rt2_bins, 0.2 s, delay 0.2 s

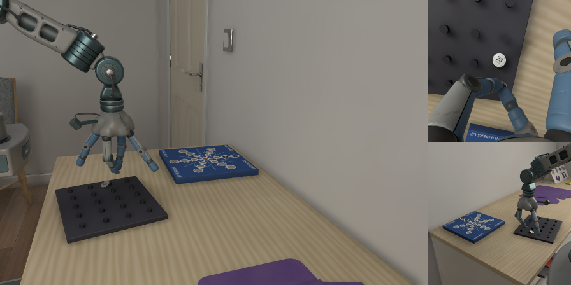R 410 -193 66, 1 2 -100, 50 86 2, 2, tips 0 -10 157, 105 0 152, 0 11 158, -110 0 150. Base. Camera 321 -1077 403, 38 88 -29, 92 -39 3

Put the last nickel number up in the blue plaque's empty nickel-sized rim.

0 165 136 128 130 126 108 255 128 129 128 127 128 129 128 126 127 129 128 129 128 128 128
